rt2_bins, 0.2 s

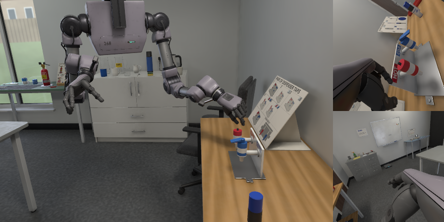R 455 -211 290, 68 29 -67, 38 -93 -2, 96, tips 15 -12 123, 26 105 124, 5 106 125, -16 106 122, -40 102 103. L 539 412 139, 19 47 -86, -96 -10 -26, 17, tips 15 -24 124, 22 -69 126, 5 -44 74, -11 -40 66, -27 -37 59. Base. Camera 1399 -222 525, -90 31 -30, 34 94 -5

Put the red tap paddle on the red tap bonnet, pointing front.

0 128 128 128 128 128 128 0 128 128 128 128 128 128 128 128 128 128 128 128 128 128 128 106 147 101 156 137 151 210 128 128 128 128 128 128 128 128 128 128 128 128 128 128 128 128 128 128
